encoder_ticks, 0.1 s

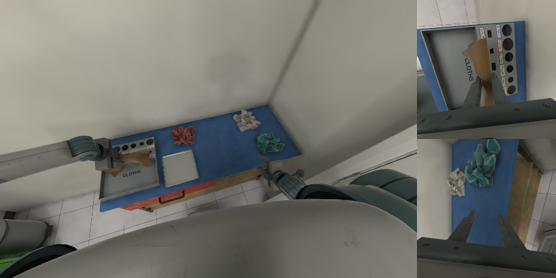R joints -38 33 -5 130 -1 -45 -57, 366 -345 873, 71 0 -71, -71 -1 -71, 61. L joints 67 63 -104 119 44 -61 -15, 514 358 924, 29 3 -96, 95 6 29, 24. Torso joints 900. Base. Head -12 58. Camera 120 -14 1611, 52 -11 -85, -21 -98 0
1611,2420,1996,3528,2035,1532,1405,61,2816,2763,862,3397,2554,1357,1877,24,900,0,0,2048,1911,2709

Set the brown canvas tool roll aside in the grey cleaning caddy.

1611,2420,1996,3528,2034,1533,1405,60,2788,2782,860,3380,2500,1402,1883,15,900,0,0,2048,1911,2709
